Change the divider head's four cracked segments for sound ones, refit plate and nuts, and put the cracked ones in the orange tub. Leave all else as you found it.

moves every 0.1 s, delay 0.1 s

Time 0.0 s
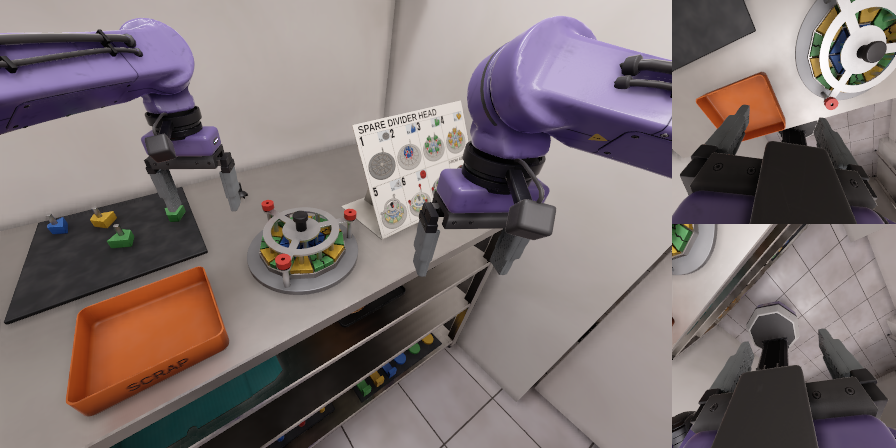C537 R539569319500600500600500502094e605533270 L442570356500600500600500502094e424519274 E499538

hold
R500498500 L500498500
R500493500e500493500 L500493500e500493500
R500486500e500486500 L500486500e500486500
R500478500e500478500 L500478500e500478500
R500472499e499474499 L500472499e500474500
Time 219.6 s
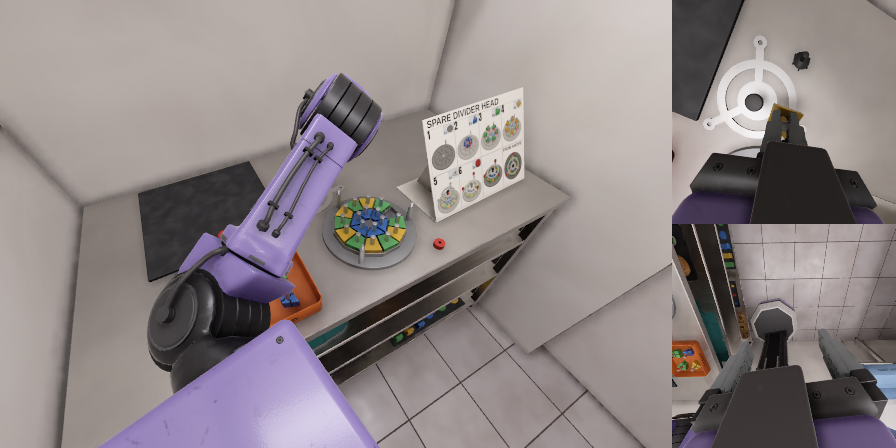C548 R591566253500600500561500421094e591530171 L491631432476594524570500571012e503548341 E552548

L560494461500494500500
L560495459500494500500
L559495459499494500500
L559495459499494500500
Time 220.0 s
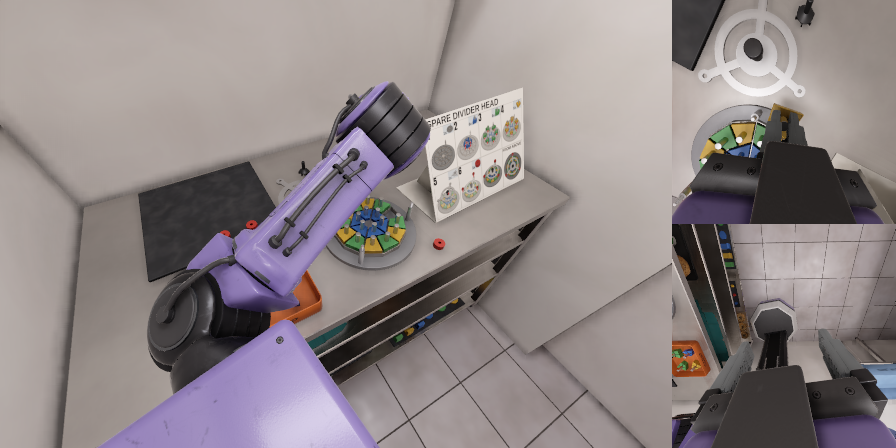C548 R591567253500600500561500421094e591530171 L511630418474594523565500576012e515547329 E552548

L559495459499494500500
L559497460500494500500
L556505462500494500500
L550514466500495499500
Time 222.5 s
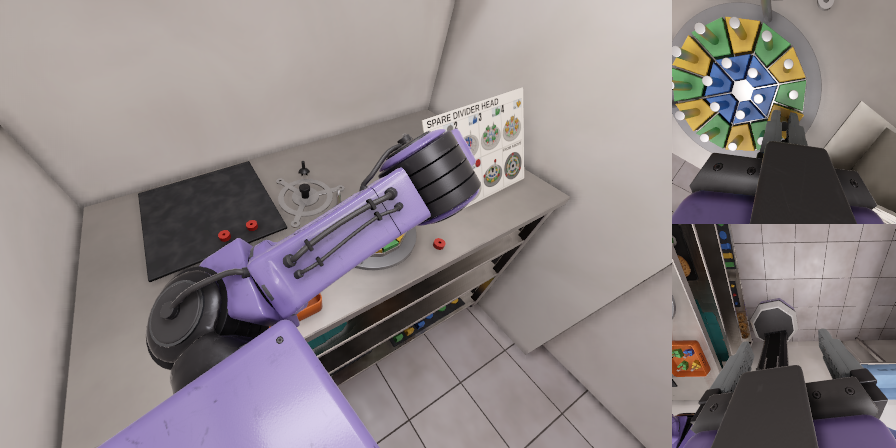C548 R591566253500600500561500421094e591530171 L539643399472594519558500582012e525555319 E552548

L500506500
L500506500
L500506500
L500506500
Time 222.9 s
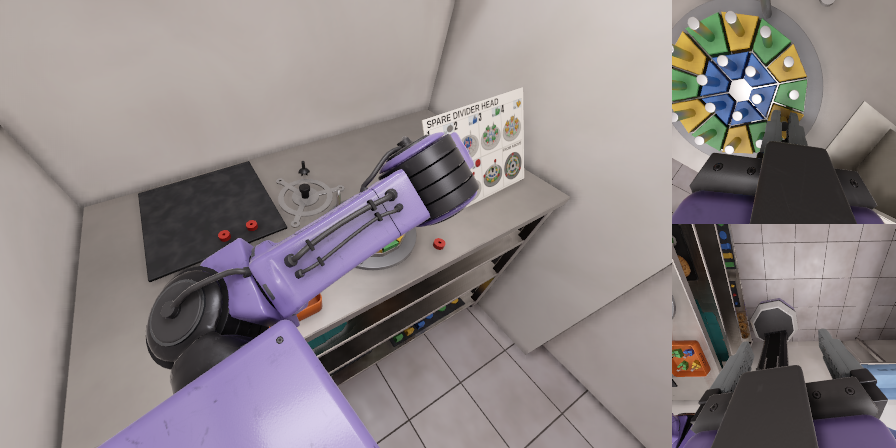C548 R591566253500600500561500421094e591530171 L539646399472594519558500582012e525556319 E552548

L499505500
L499504500
L499503500
L500504500
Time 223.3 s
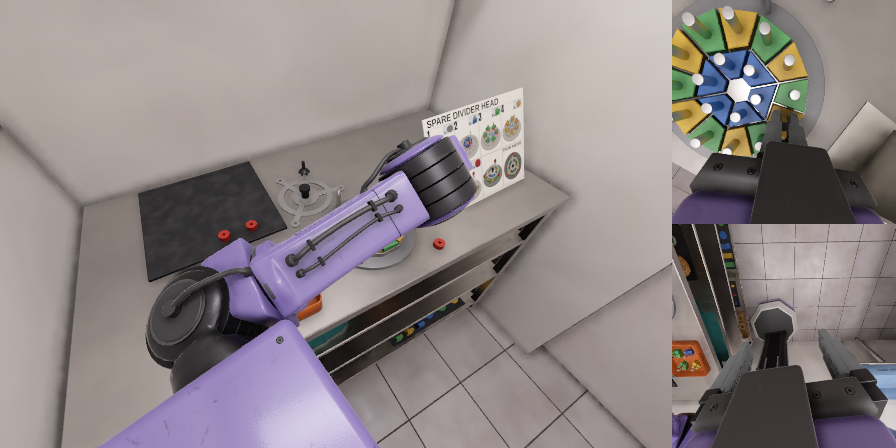C548 R591566253500600500561500421094e591530171 L539647399472594519558500582012e525556320 E552548

L500505500
hold
L500500500
hold
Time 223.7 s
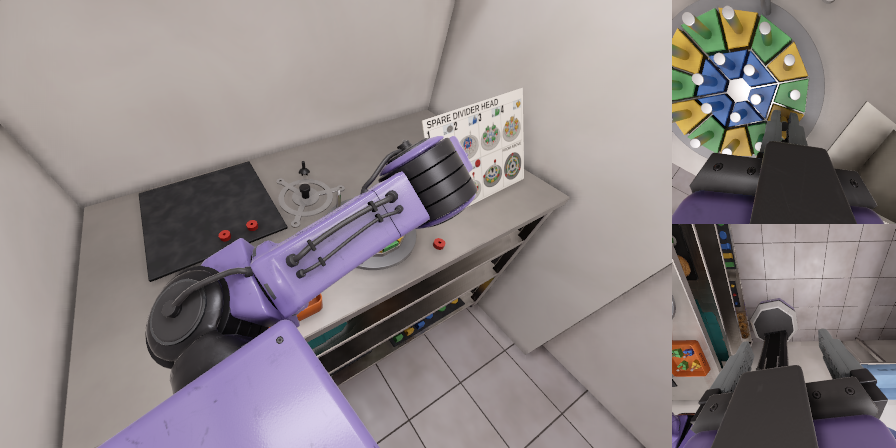C548 R591566253500600500561500421094e591530171 L539647399472594520558500582012e526557320 E552548

hold
hold
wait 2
L499501500500500500512
hold
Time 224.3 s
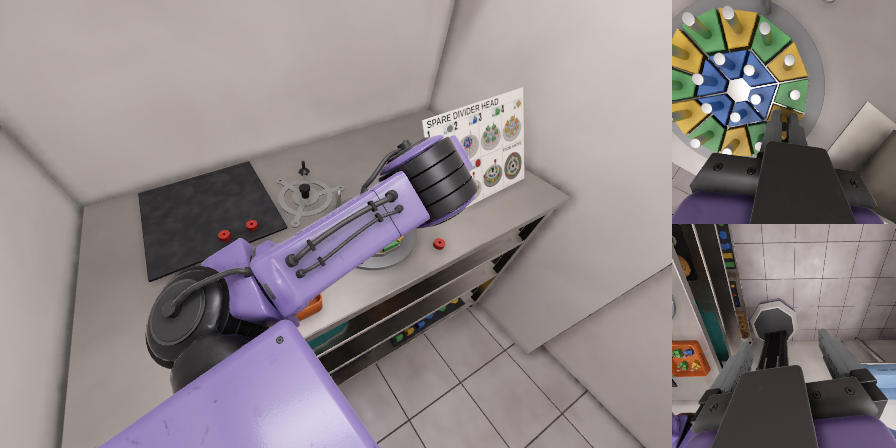C548 R591566253500600500561500421094e591530171 L539647399472594520558500582012e526556320 E552548

hold
hold
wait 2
L500490500
L499481500500500500503
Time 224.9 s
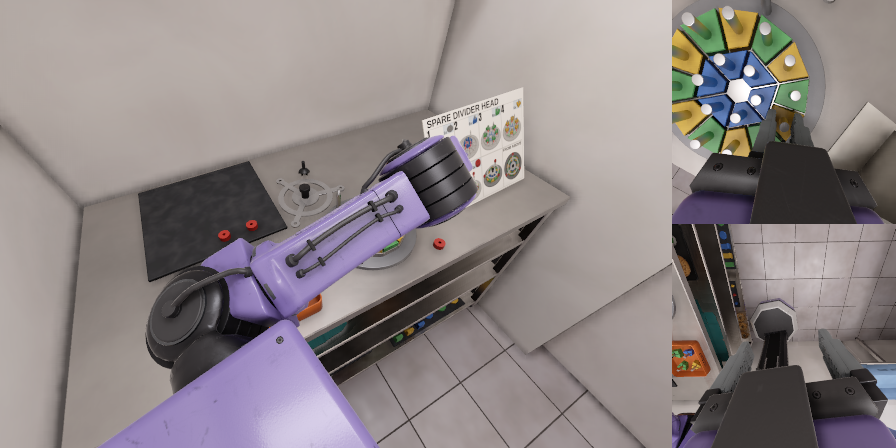C548 R591566253500600500561500421094e591530171 L539647399472594520558500582024e525556320 E552548

L491467504499500499500
L479462508498500498505
L463467515497500495500
L450479520496501494505
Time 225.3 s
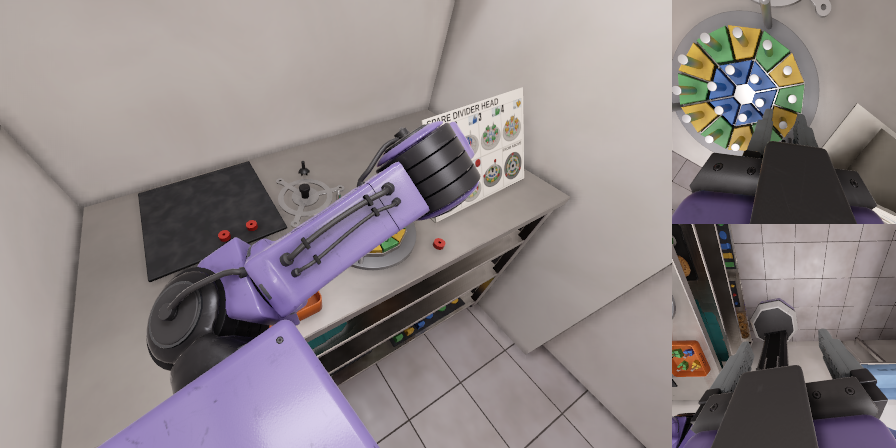C548 R591566253500600500561500421094e591530171 L537638400473594519558500582032e523551319 E552548

L441491524495501493500
L439497526494501493505
L438500526494501492500
L438501525494501492505
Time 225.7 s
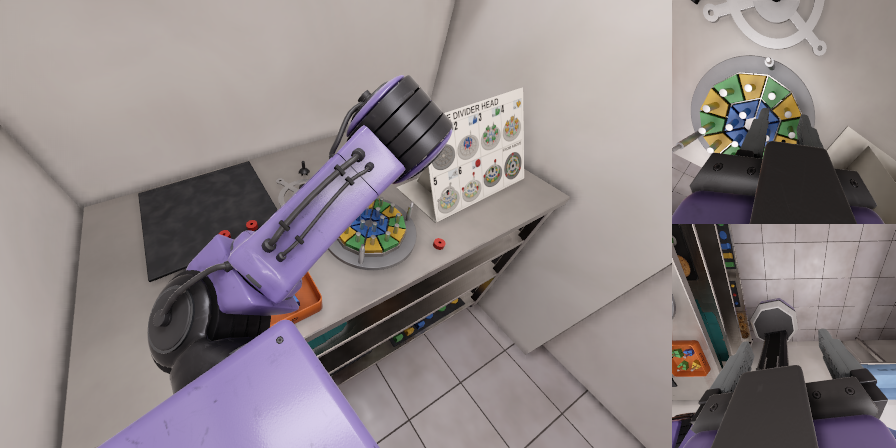C548 R591566253500600500561500421094e591530171 L517633409482597513559500581042e511541329 E552548

L438500525495501492500
L438500525495501493505e457500532
L438501525495501493500e456505531
L439505525495502493504
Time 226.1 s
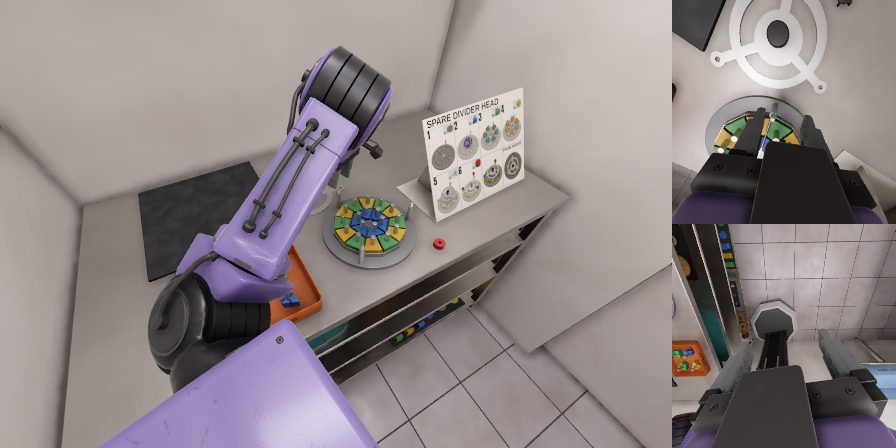C548 R591566253500600500561500421094e591530171 L496633417491599507560500580052e496540341 E552548

L443514523495502493500
L450524520496501494500
L465529514497500496500
L480528508
